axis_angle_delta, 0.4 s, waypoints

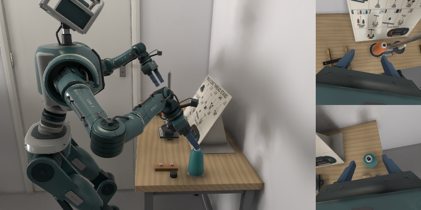R 471 -310 144, 57 -9 -82, -15 -99 1, 78. L 469 223 233, 49 -28 -83, -50 -87 0, 78. Base. Camera 126 -1149 594, 22 92 -33, 97 -23 1

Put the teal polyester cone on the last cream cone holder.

right position: 1.4 -0.2 -6.6; rotation: 0.08 0.99 0.09 0.1
left position: 0.0 0.0 0.0
base: 0.0 0.0 0.0
